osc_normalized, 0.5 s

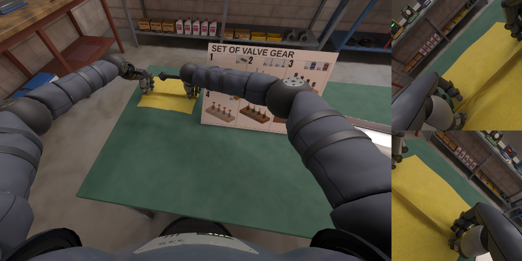R 694 28 15, 2 0 -100, 100 -5 2, 8, tips 15 35 124, 21 60 126, 4 56 125, -13 55 122, -28 56 109. L 728 230 16, 1 0 -100, -93 36 -1, 29, tips 15 -27 124, 21 -61 126, 4 -80 126, -13 -64 122, -28 -65 109. Base. Head 0 55. Camera 121 0 538, 57 0 -82, 0 -100 0

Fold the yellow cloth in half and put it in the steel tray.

[-0.003, -0.003, -0.003, 0.000, 0.000, 0.000, 1.00, 0.005, 0.014, -0.002, 0.001, -0.062, -0.004, -0.001, -0.017, -0.001, 0.000, -0.038, 0.001, -0.002, -0.029, 0.002, -0.039, 0.009, 0.000, 0.000, 0.000, 0.000, 0.66, 0.004, -0.035, -0.001, 0.000, 0.047, 0.001, 0.003, -0.025, -0.004, 0.000, 0.060, 0.001, -0.002, 0.049, 0.000, 0.000, 0.000, 0.000, 0.000, 0.000]
